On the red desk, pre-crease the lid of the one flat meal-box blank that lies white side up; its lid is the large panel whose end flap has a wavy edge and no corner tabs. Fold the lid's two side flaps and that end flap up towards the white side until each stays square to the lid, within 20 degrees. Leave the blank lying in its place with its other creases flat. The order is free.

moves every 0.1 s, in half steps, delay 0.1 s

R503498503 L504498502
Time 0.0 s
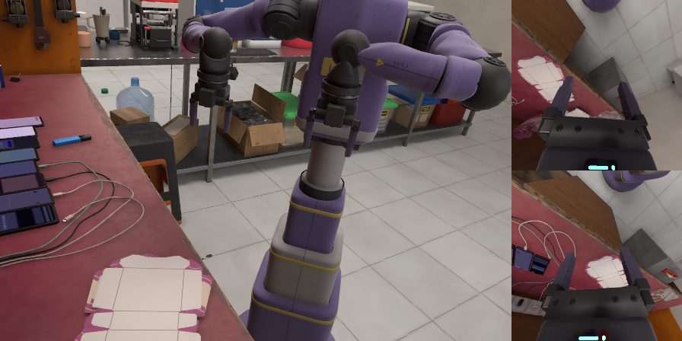C529 R484594460500600500597500476068e470553514 L543581420500600500597500476068e598538410

R500484482502514496500 L503484503
R496462451505536491500 L503462503
R492448431508548485500 L503448500
R490440425508554485500 L503444500e499462498
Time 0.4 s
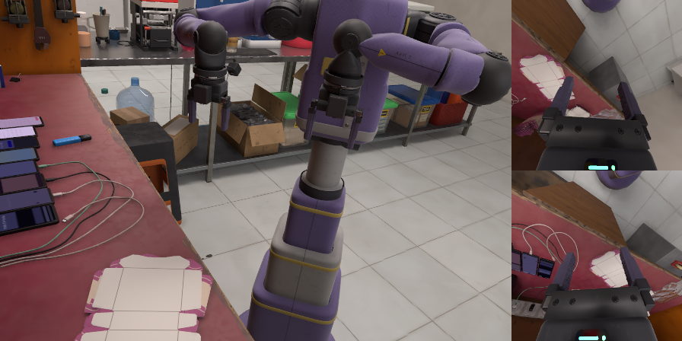C529 R484589453505600503591496459068e466548507 L543576420500600500597500476068e598536410

R489438424507558486500e491336417 L503444500e497452500
R489436421506558485500e512382420 L503442503e497454503
R492436418506554485500 L504444505e498456504
R492438418506552485500 L504444505e499456506
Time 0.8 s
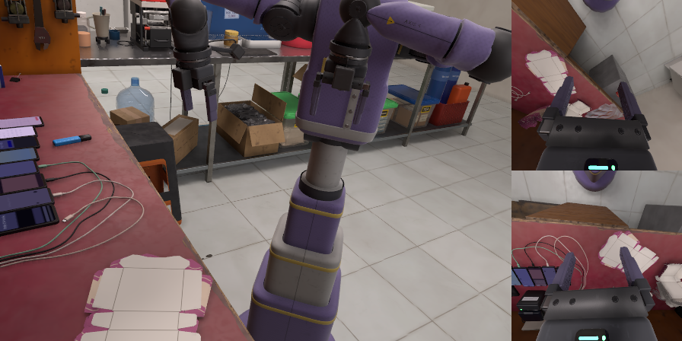C529 R481576435518598505565492425068e463518489 L543563420500600500597500476068e598527410

R492440418506552485500 L501444502e496454508
R492440418504554486500 L501444502e495458509
R494442424504552486500 L504444502e497456513
R495448434505546488500 L504444502e500452516
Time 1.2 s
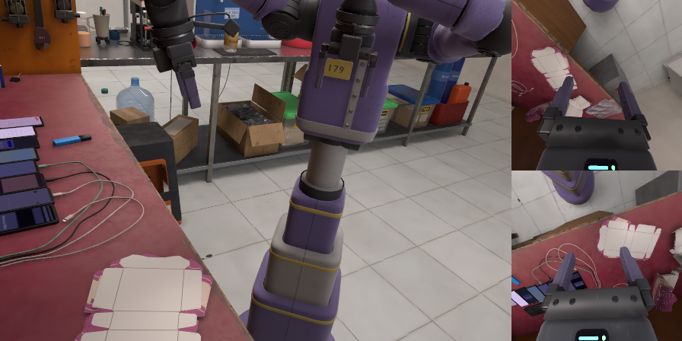C529 R478563417530595501530492405068e468508474 L543551420500600500597500476068e598516412

R497456443504532492500 L503444503e498454517
R495462450e524512441 L503446503e496462517
R497474469 L503460503
R501490489
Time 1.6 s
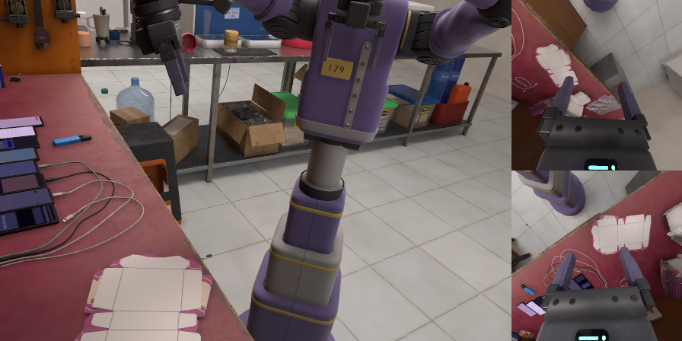C529 R477554404535594498511493401068e474507462 L543539420500600500597500476068e598506416

hold
hold
L505498503
hold
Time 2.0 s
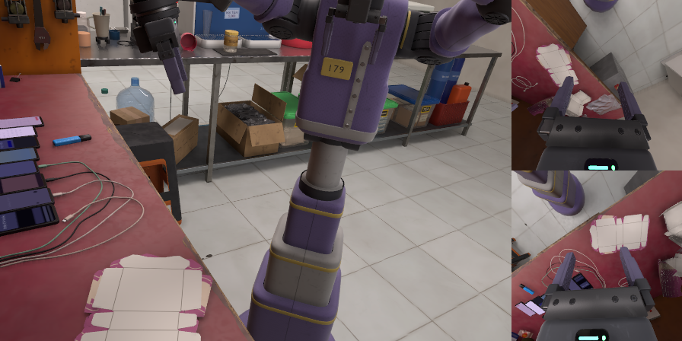C529 R477553403535594497511493401068e475507460 L543538420500600500597500476068e597505416

hold
R508498506
hold
R505498506 L503500503
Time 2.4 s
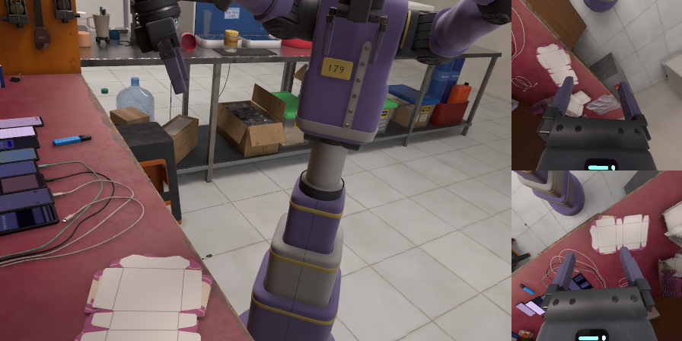C529 R477553404534594497511493401068e474507461 L543538420500600500597500476068e598505416

hold
hold
hold
R505502503 L504502502
R505508503e504514492 L504508502e496516495
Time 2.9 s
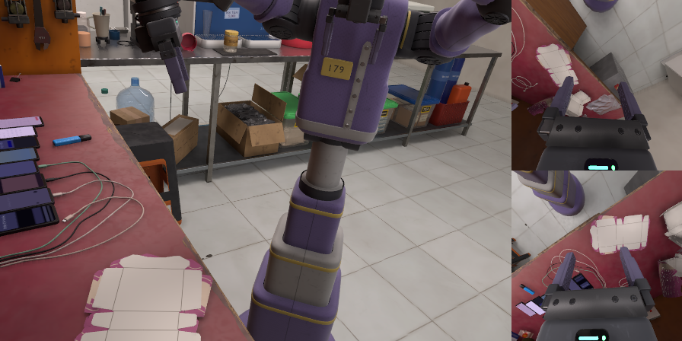C529 R477553404534594497511493401068e474507461 L543538420500600500597500476068e597505416

R503514503e501522492 L503514500e493528495
R503520503e501528492 L501520502e493534495
R505528503e502532493 L503528503e495540494
R505534503e502538493 L504536502e495546494
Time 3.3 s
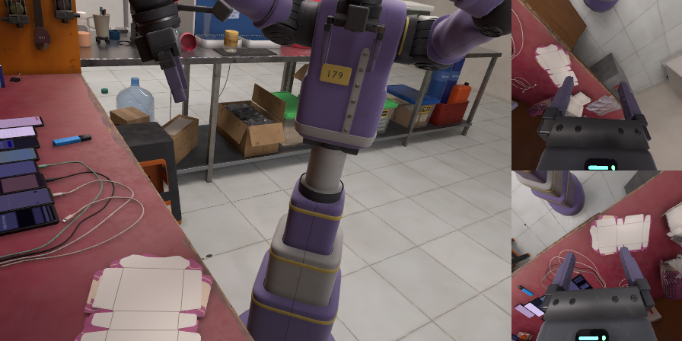C529 R477558404534594497511493401068e474511461 L543542420500600500597500476068e597510415

R504538505e501544492 L504540502e496550493
R503544503e499546493 L503546503e495554491
R504546502e498544491 L503548503e495552491
R505538503e501540492 L504538502e498544494
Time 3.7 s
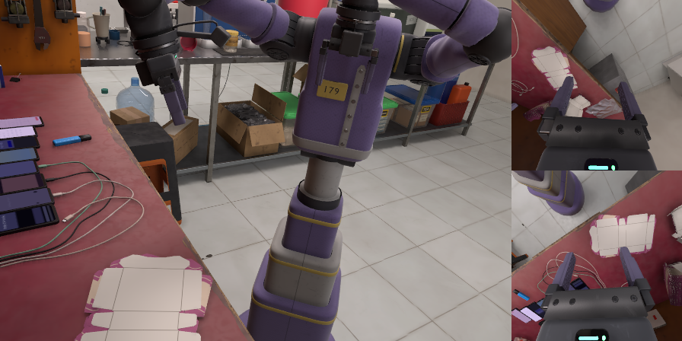C529 R477567404534594497511493401068e473519461 L543552420500600500597500476068e596520414

R504536505e501542492 L504536502e496544495
R504540505e501544492 L503540503e495548494
R503542503e501544492 L503542503e495548494
R503540503e501544492 L504540502e496548493
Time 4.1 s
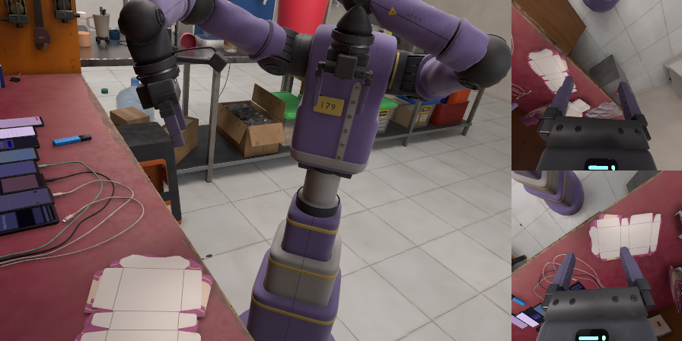C529 R477577404534594497511493401068e473528461 L543561420500600500597500476068e596530413

R503540503e499544493 L504540502e496548493
R504538502e501542492 L504538502e495546494
R505536503e501542492 L503536503e495544494
R504538505e499544493 L503540503e495546494
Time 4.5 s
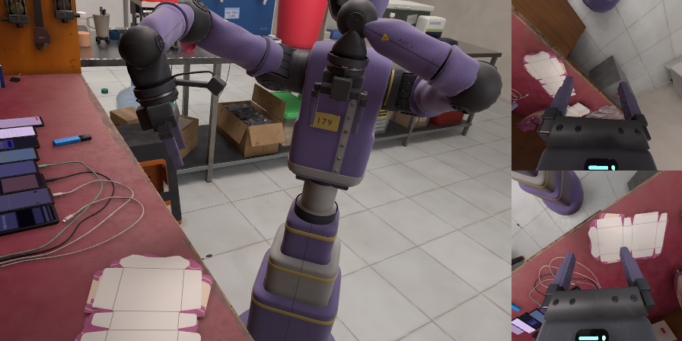C529 R477586404534594497511493401068e472537461 L543570420500600500597500476068e596540411

R503542503e498546491 L503544503e496548493
R503540503e499544490 L504540502e496546493
R505538503e501542492 L504538502e496544493
R505540503e498544491 L504540502e496546493
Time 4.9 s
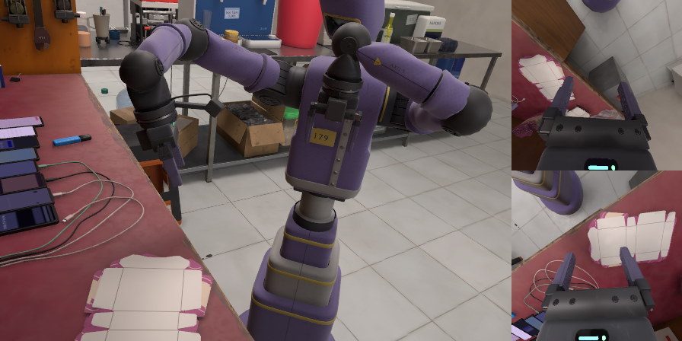C529 R477595404534594497511493401068e471546461 L543579420500600500597500476068e595550410

R503538503e498542491 L501540502e495546494
R503538503e499540490 L501538502e495544494
R503536503e501540492 L503536503e496544493
R503538503e498544491 L504540502e496546493
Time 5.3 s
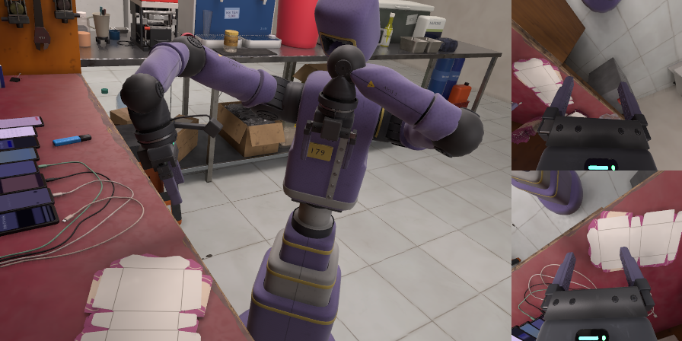C529 R477604404534594497511493401068e470555461 L543588420500600500597500476068e594559409

R504538505e498544491 L504540502e496546493
R504538502e498544491 L503538503e496546493
R504540502e498544491 L503540503e495546491
R503542503e498542491 L503542500e495546491
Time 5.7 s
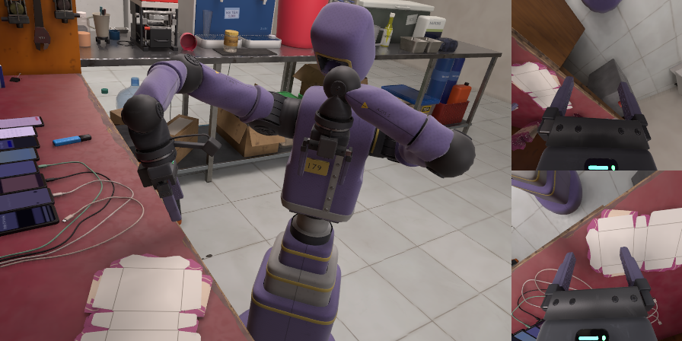C529 R477613404534594497511493401068e469564462 L543597420500600500597500476068e594569407

R503538503e498540491 L503538500e496544493
R503534503e498540491 L503536503e496542493
R504534505e498540491 L503536503e495544491
R504538505e498540491 L503538503e495546491
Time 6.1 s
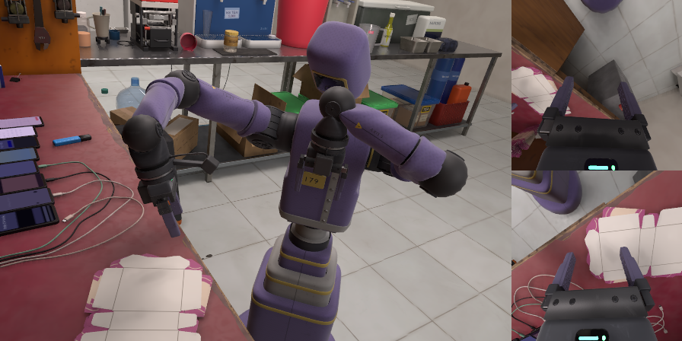C529 R477622404534594497511493401068e468573462 L543606420500600500597500476068e593578406

R503538503e498542491 L503538503e495544491
R504540502e498542491 L503540503e495544491
R504536502e498540491 L503536503e495542491
R503536503e498540491 L503536503e495542491
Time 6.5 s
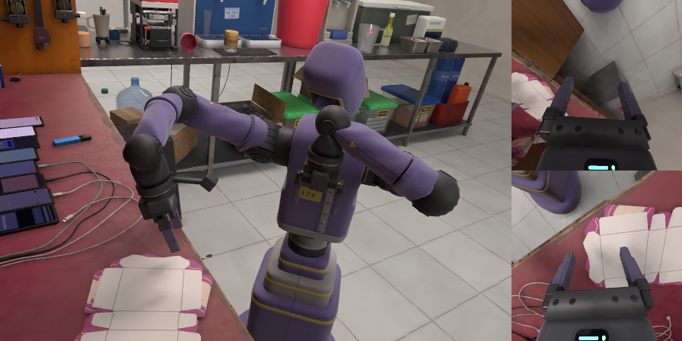C529 R477631404534594497511493401068e467582462 L543615420500600500597500476068e592588404

R503536503e498540491 L503536503e495544491
R503532503e499538493 L503532500e495542491
R503524503e499536493 L503526500e495536494
R503518503e499528493 L503520503e496528495
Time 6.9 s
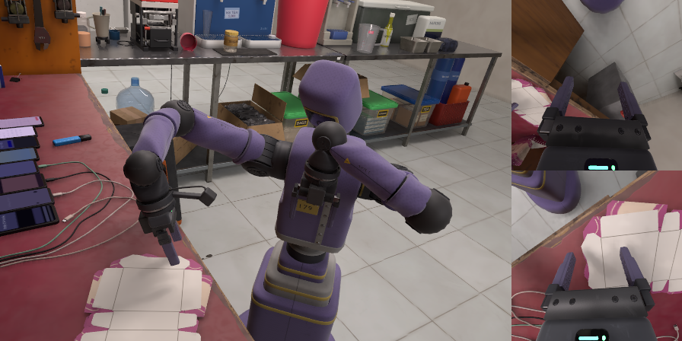C529 R477638404534594497511493401068e466590462 L543623420500600500597500476068e592596402

R503512503e502516493 L503512503e497518497
L503506503
hold
hold
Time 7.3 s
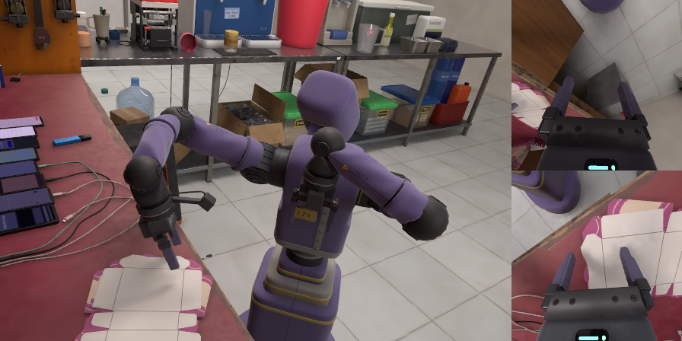C529 R477640404534594497511493401068e466594462 L543625420500600500597500476068e591600402

hold
R503516500499502498500
R502532499
R503532500
R504526502
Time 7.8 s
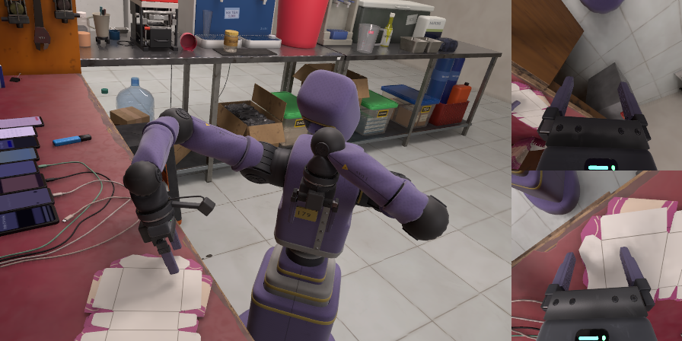C529 R477644404535594496510492401068e466596462 L543625420500600500597500476068e591600402

R503514503
hold
hold
hold
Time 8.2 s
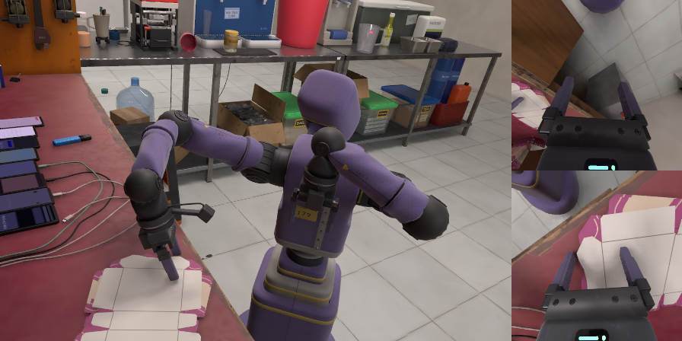C529 R477647403535594496510492401068e465597462 L543625420500600500597500476068e591600402

R503506503501500502490
hold
hold
hold
R501504502506500501500
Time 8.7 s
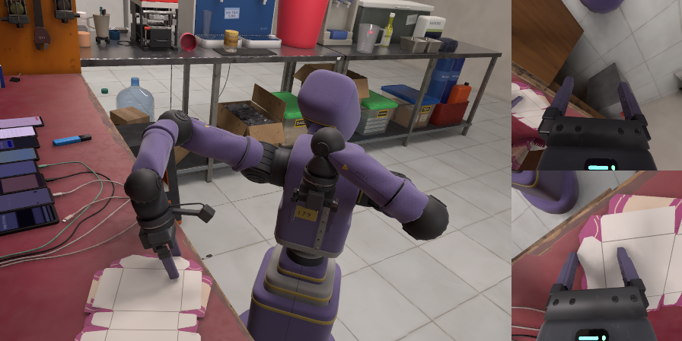C529 R477647404535594496510492401059e465597462 L543625420500600500597500476068e591600402

R501502502513500500500
R503500503520500502500
R503498503521500503500
R504498502523500502500
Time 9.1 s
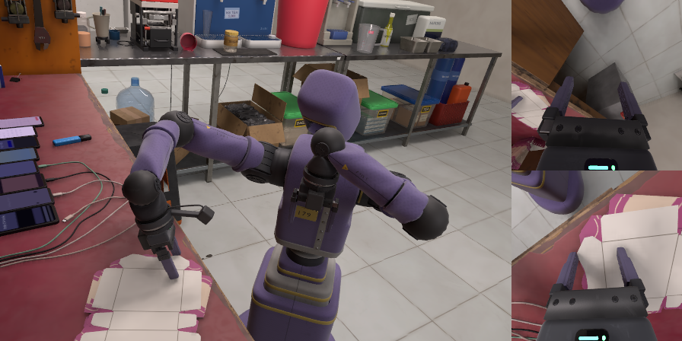C529 R477646403534594503510499401059e467596458 L543625420500600500597500476068e591600402

R504498502524500504500e517508455
R504500502518500503500
hold
hold
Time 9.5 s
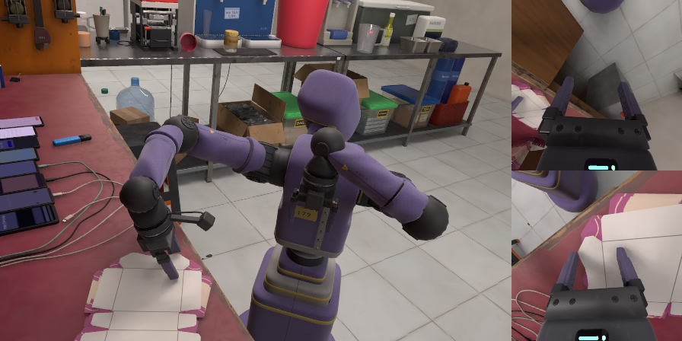C529 R477645403533593516510514401058e470596452 L543625420500600500597500476068e591600402

R502504506500500500504
R502504509497500500500
R502508506489500499500
R502510506482500500500
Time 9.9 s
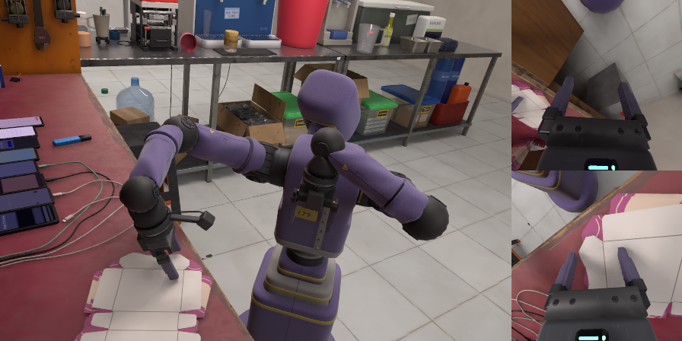C529 R477645404533593515510512401062e469596453 L543625420500600500597500476068e591600402

R502512506475500498500
R501512504473500496500
R501508504483500498500
hold
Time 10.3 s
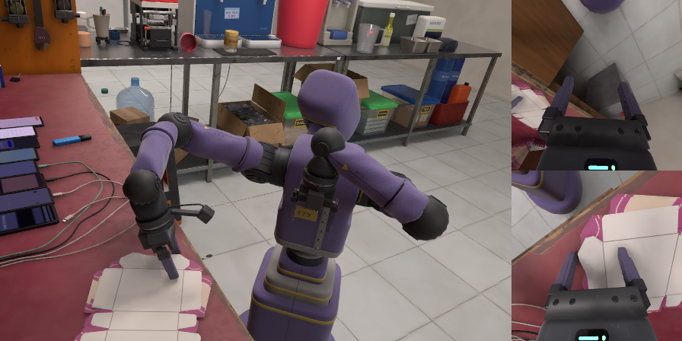C529 R477647404535594497510493401062e465598462 L543625420500600500597500476068e591600402

R503506503
hold
R503506503501500502497
hold
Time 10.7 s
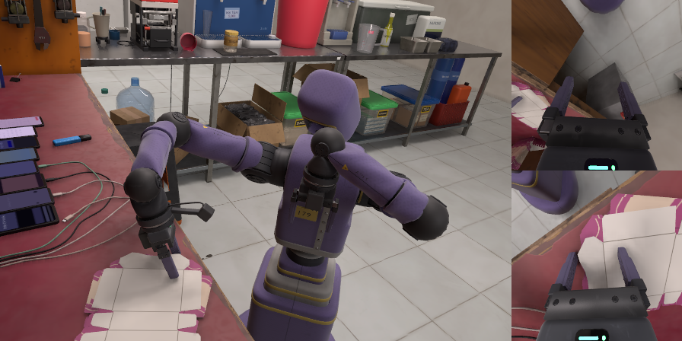C529 R477647404535593495510491401061e464598463 L543625420500600500597500476068e591600402

R503504500503500500500
R503504500507500499497
R503504500511500501500
R503504500515500503497
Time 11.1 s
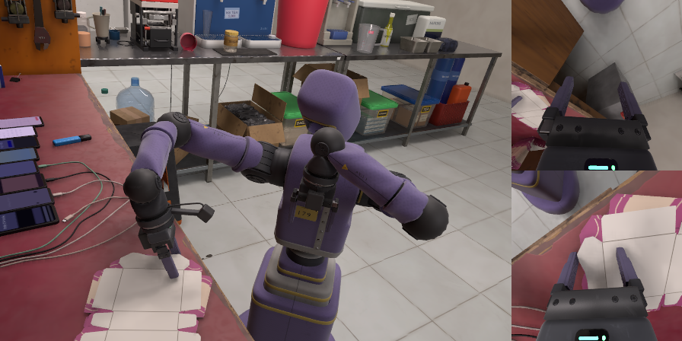C529 R477647404535594497510493401057e465598461 L543625420500600500597500476068e591600402

R503502500515500503500
R503502500518500503497
R503502500520500502500
R503502500520500502497
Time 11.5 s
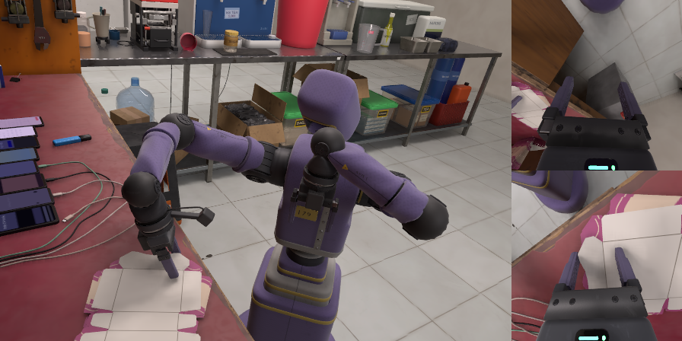C529 R477646403534594507510504401053e467596456 L543625420500600500597500476068e591600402

R503504500517500502500
R503506500510500502497
hold
R503506500503500500497
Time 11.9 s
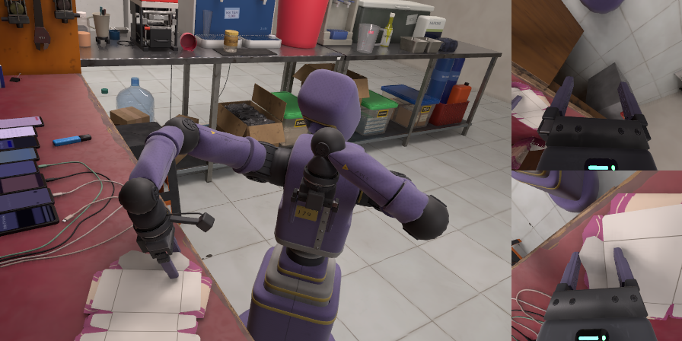C529 R477645403533593517510514402050e470596451 L543625420500600500597500476068e591600402

hold
R503508503501500502497
hold
hold
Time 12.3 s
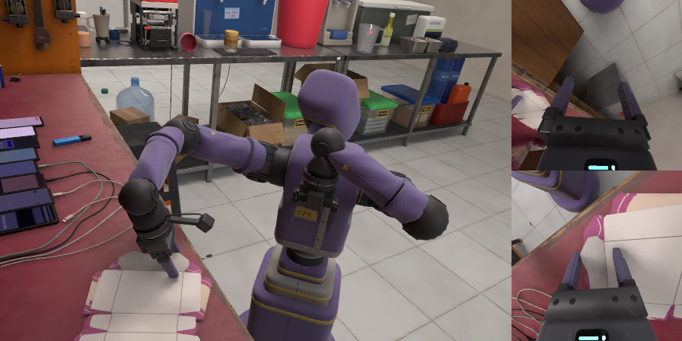C529 R477646403533593517510514402046e470596451 L543625420500600500597500476068e591600402

R503504503500500500500
R502504506494502499500
R502506506489502499500
R502508506483500498503
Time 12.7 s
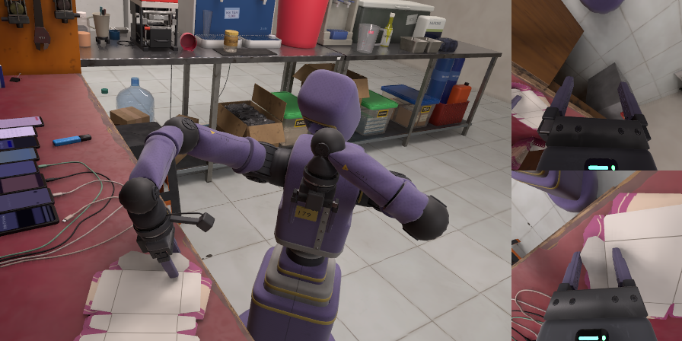C529 R477646403533593514510512401045e469596452 L543625420500600500597500476068e591600402

R502510506475500498500
R502510506472500497500
R501508504483500498500
hold
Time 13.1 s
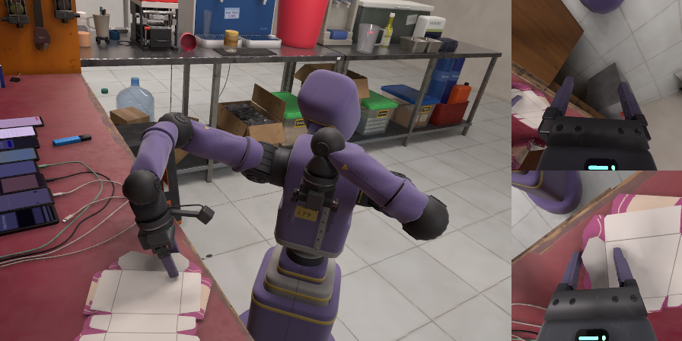C529 R477647403535594497510493401048e465598461 L543625420500600500597500476068e591600402

hold
R503504503
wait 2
R503504500501500502497
R503504500504500502500
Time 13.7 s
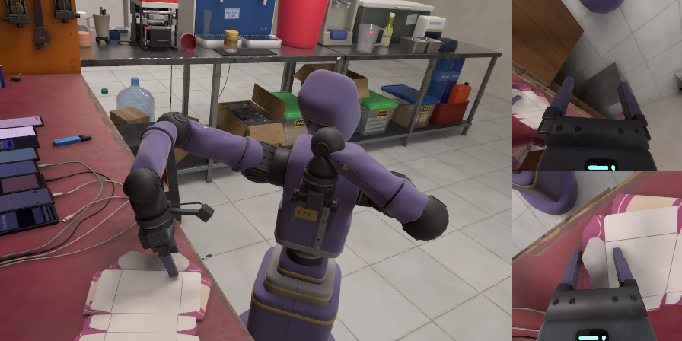C529 R477647403535593495510491401048e464598462 L543625420500600500597500476068e591600402

R503504500507500502500
R503504500511500501497
R503504500514500501497
R503504500517500502500
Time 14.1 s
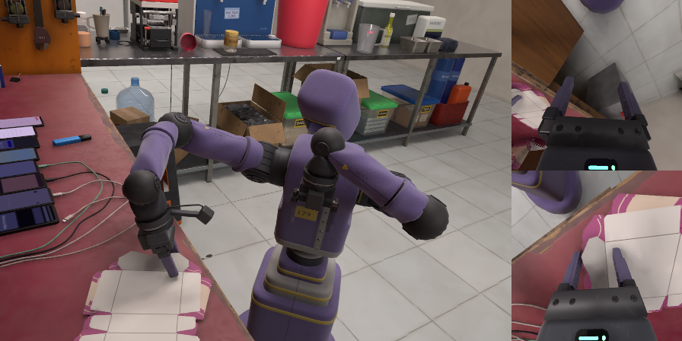C529 R477647403535594500510496401045e465597460 L543625420500600500597500476068e591600402

R503504500518500503497
R503502500518500503497
R503504500520500502500
R503504500517500502497e512514464
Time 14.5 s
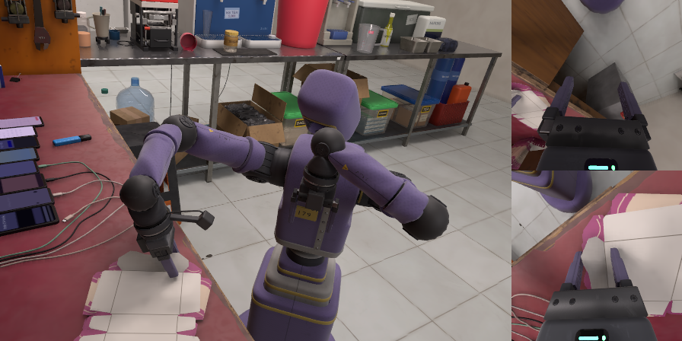C529 R477646402533594512510509401040e469596454 L543625420500600500597500476068e591600402

R504506502511500501500
R503508503506500501497
hold
R504506505501500502497
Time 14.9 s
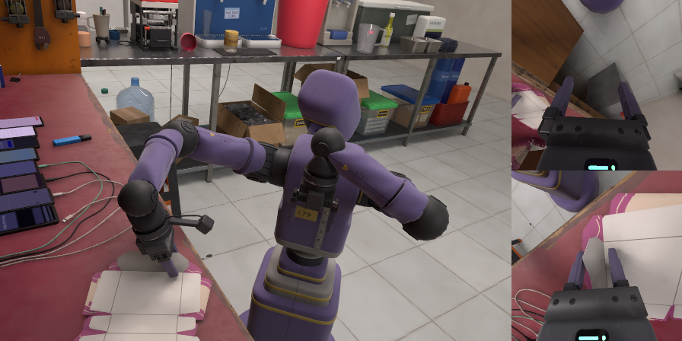C529 R477646402533593517510515402034e470597450 L543625420500600500597500476068e591600402

hold
R502506506
R503504503500500500469
R503498495489500499500
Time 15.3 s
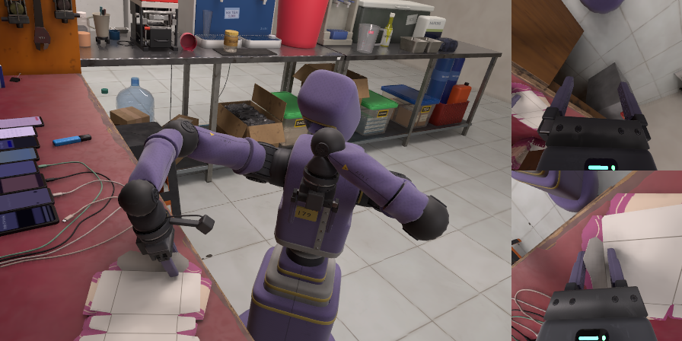C529 R477646402533593516510514401025e470597450 L543625420500600500597500476068e591600402

R501490486477500498500
R501490492469500497500
R504496502469500497500
R505498503480500498500
